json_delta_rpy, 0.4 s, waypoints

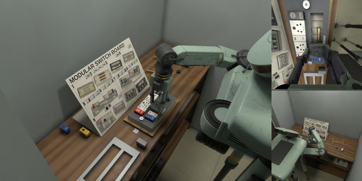R 501 -73 905, 0 9 -100, -100 -1 0, 44. Base. Camera 235 497 1566, 41 -60 -69, -82 -57 1

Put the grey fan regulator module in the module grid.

{"arm": {"position": {"x": 0.2, "y": 0.0, "z": -19.2}, "grip": 0.27}, "base": {"forward": 0.1, "left": 0.0, "turn_left": 0.0}}
